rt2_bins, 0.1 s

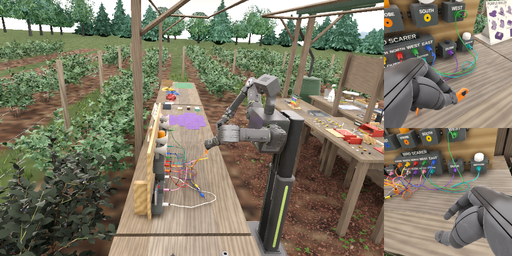R 271 -374 1021, -5 75 -66, 98 -9 -17, 12, tips 12 22 105, 13 57 106, 5 37 62, -8 34 55, -18 33 50. L 395 -99 1007, -19 -63 -75, -97 21 7, 0, tips 13 -35 105, 14 -43 105, 5 -38 53, -9 -36 47, -18 -35 43. Base. Camera 653 1483 1739, -7 -93 -35, -100 6 5

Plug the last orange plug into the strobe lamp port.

0 128 128 128 128 128 128 216 128 128 128 128 128 128 128 128 128 128 128 128 128 128 128 118 126 119 126 126 114 254 128 128 128 128 128 128 128 128 128 128 128 128 128 128 128 128 128 128
